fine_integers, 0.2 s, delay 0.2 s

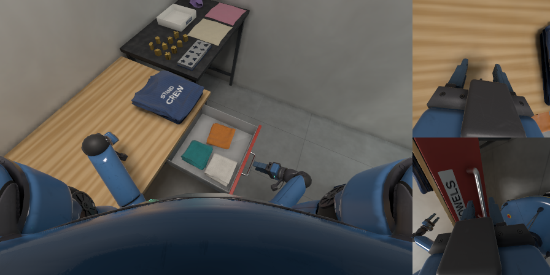R 353 -281 709, 45 70 -56, -25 -50 -83, 34. L 401 446 909, 42 39 -82, 73 -68 5, 59. Base. Head 0 63. Camera 93 0 1567, 46 0 -89, 0 -100 0
35328,-28071,70936,-21127,5581,-3642,3383,40088,44585,90858,-25818,-11551,-8391,5928,0,0,0,14,10981

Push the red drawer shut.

35631,-27798,70604,-21041,5591,-3612,3383,40094,44594,90854,-25785,-11560,-8401,5928,11,-2,-4,16,10982
